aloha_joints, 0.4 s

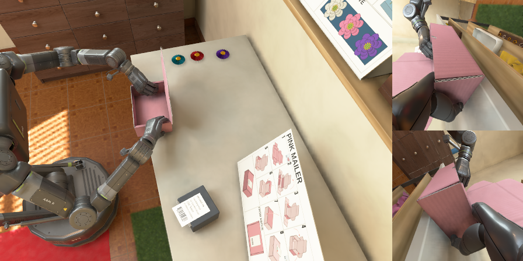R joints 43 29 -22 95 73 -55 -63, 609 -114 825, 57 24 -79, 17 90 40, 17, tips 14 32 123, 21 64 125, 4 66 126, -13 69 122, -26 73 109. L joints 61 34 -48 93 67 -53 -68, 631 115 823, 70 -3 -71, 4 100 0, 4, tips 13 -38 123, 21 -56 124, 3 -58 124, -13 -60 121, -28 -60 109. Torso joints 186. Base. Camera 514 -781 1878, 19 49 -85, 94 -35 1
[1.062, 0.602, -0.835, 1.619, 1.161, -0.921, -1.188, 0.04, 0.013, -0.038, 0.123, 0.021, -0.056, 0.124, 0.003, -0.058, 0.124, -0.013, -0.060, 0.121, -0.028, -0.060, 0.109, 0.750, 0.503, -0.393, 1.651, 1.274, -0.959, -1.098, 0.18, 0.014, 0.032, 0.123, 0.021, 0.064, 0.125, 0.004, 0.066, 0.126, -0.013, 0.069, 0.122, -0.026, 0.073, 0.109, 0.186, 0.000, 0.000, 0.000]

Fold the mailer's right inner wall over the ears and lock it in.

[1.027, 0.605, -0.841, 1.607, 1.161, -0.879, -1.228, 0.00, 0.019, -0.067, 0.109, 0.020, -0.043, 0.118, 0.004, -0.052, 0.122, -0.012, -0.057, 0.120, -0.028, -0.059, 0.108, 0.747, 0.501, -0.384, 1.647, 1.286, -0.953, -1.108, 0.26, 0.014, 0.029, 0.123, 0.021, 0.068, 0.125, 0.004, 0.069, 0.126, -0.013, 0.070, 0.122, -0.027, 0.074, 0.110, 0.184, 0.000, 0.000, 0.000]
